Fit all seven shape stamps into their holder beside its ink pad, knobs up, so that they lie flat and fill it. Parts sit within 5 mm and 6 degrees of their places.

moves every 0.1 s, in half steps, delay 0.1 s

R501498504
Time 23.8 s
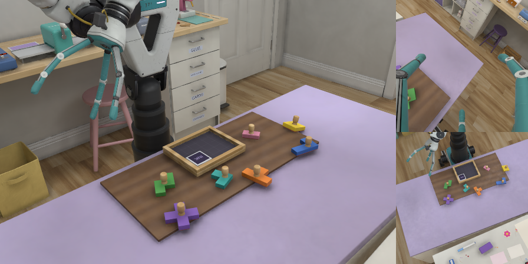C530 R433587431466573441417506555175t500404700i583548700m417548700e382493453

R500498503
R498498501500502497500
R494498499502506493500
R489500499504510489500e453524505
R484504500506514482500e436532511
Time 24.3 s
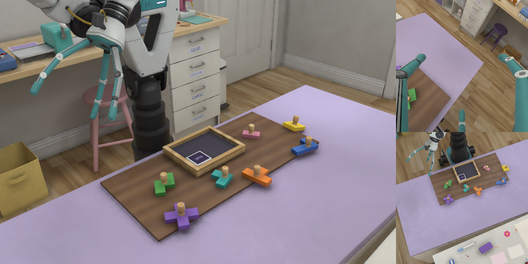C530 R432587431467575443418508557175t500404700i583548700m417548700e378495454

R482508500508518478500e422540512
R482510500510520471500e409558515
R484516500513522466500e400576514
R491522502517522460500e395594513
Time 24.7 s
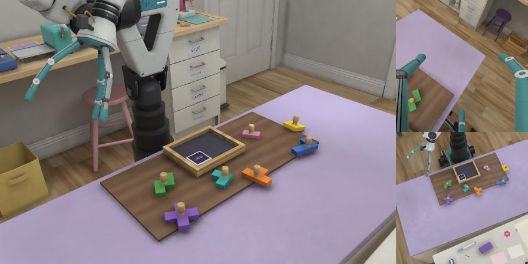C530 R429590431472582450427515566175t500404700i583548700m417548700e366502456

R502528506521520457500e395610511
R515530509525518451500e404626509
R531534513527516447500e414642503
R550534516528512446500e428656494
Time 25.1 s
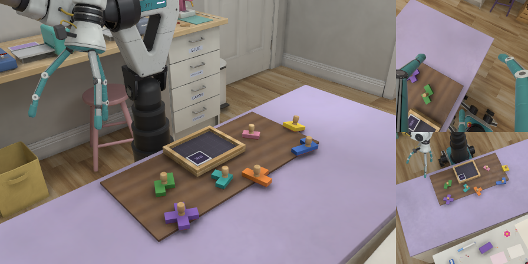C530 R431595432490593464439523576175t500404700i583548700m417548700e351519457

R569532521530508445500e448668483
R587526524530502445500e471674474
R605518531530496445500e492674465
R616508537529490448500e513672459
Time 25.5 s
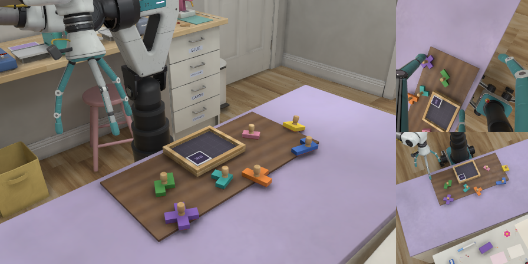C530 R445601437518596480449527582175t500404700i583548700m417548700e344543455

R628498543526484450500e539662450
R633486549525482454500e560646444
R635476552523478458500e570620443
R629470557521478462500e573588451
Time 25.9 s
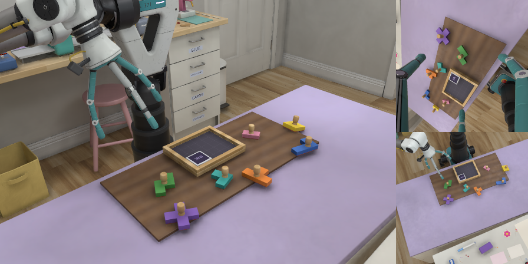C530 R465600445543590497449528581175t500404700i583548700m417548700e353568446

R616466557518476465500e566568461
R602466559514478470500e563552467
R587466553511478476500e558540470
R570470548509482482500e549528475
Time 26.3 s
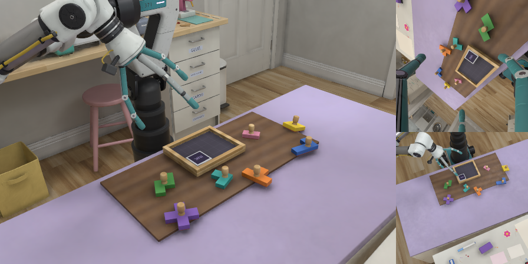C530 R483595454557581511444529577175t500404700i583548700m417548700e366579438

R556474540507484487500e539520481
R538482531505490491500
R522488521502494493500
hold
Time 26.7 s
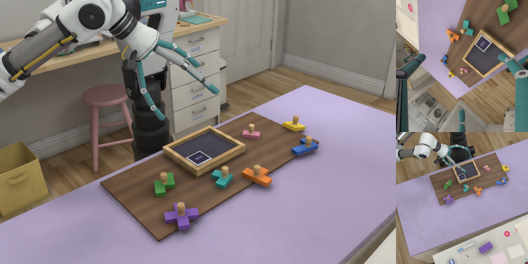C530 R491591460561577518440530574175t500404700i583548700m417548700e373582435

hold
hold
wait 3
R501496504
R502494506
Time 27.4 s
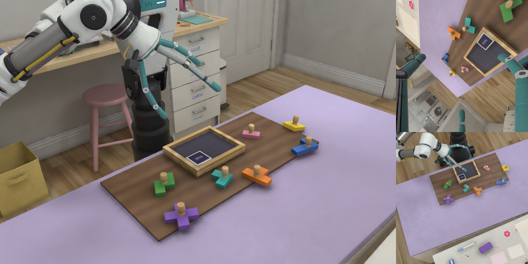C530 R491591460562577518440531574175t500404700i583548700m417548700e373582435

hold
hold
hold
hold
R512516496492492506500t500505500i496498500m504498500
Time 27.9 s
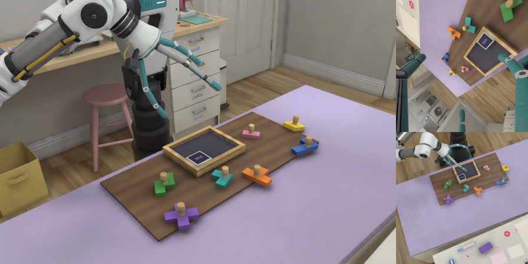C530 R491591461562577518440531574175t500404700i583548700m417548700e373582435

R524536485482482512500t500510500i491495500m509495500
R543564473469466522500t500512500i490494500m510494500
R555584460460452530500t500511500i491494500m509494500
R562594452455442537500t500511500i490494500m509495500
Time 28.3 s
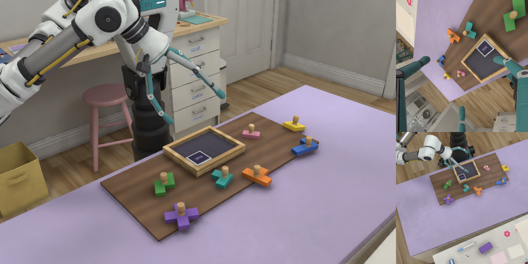C530 R496599457552584516427534560152t500418700i572541700m428541700e385585431

R564596448455436539500t500511500i490495500m510495500
R561592445457432543500t500511500i490495500m510495500
R557584446461430544500t500511500i490495500m509494500e619466472
R554576446466428543500t500511500i491494500m509494500e608434471
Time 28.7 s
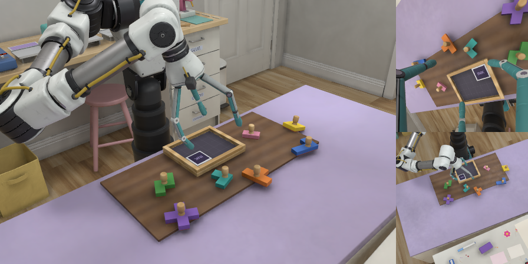C530 R504616447527596510405524522123t500433700i559534700m441534700e407586426

R549564447471432544500t500511500i490494500m510494500e597414473
R539550453478442536500t500511500i490494500m510495500e587426483
R529534463484456528500t500511500i490494500m510495500e568444491
R518518478491472518500t500511500i490494500m510494500e540466496
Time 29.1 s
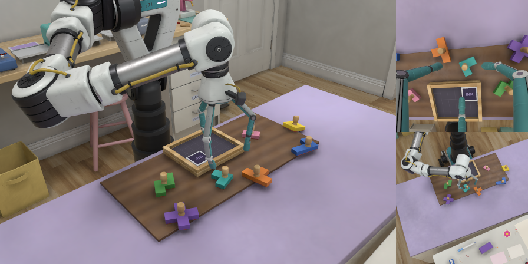C530 R510625439503600502401504486094t500447700i546527700m453527700e422574423

Rt500512500i490494500m510494500
Rt500512500i490494500m510494500
Rt500512500i489494500m510494500
Rt500512500i489494500m511494500
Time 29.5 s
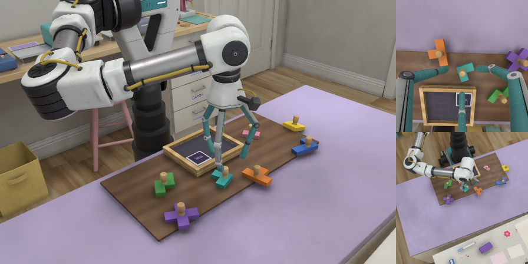C530 R510627437500600500402500480064t500463700i533519700m466520700e425571422

R500498503t500513500i489494500m511494500
Rt500511500i489494500m511494500
Rt500506500i495497500m505497500
Rt500503500i496498500m505497500
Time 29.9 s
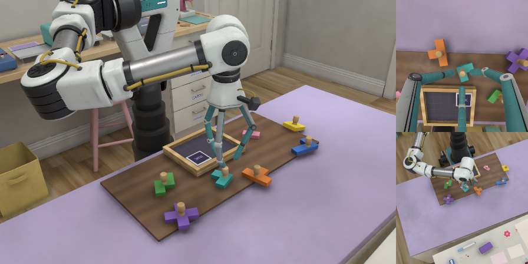C530 R510627437500600500402500480035t500477700i520512700m479513700e425571422

R500502503500502500500
R498514501500508500500
R498528501500512500500
R498542501
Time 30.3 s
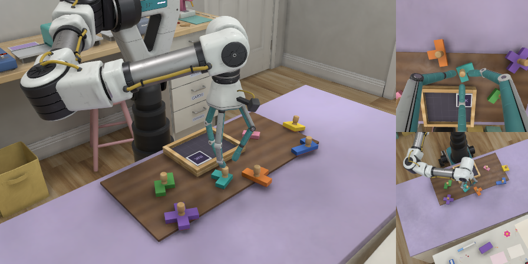C530 R510628437500600500401500483031t500478700i519511700m481511700e424572422

R498544501500508500500t500505500i496497500m504497500
R500538503t500506500i495497500m505497500
R500526503t500506500i495497500m505497500
R500516503t500506500i495497500m505497500
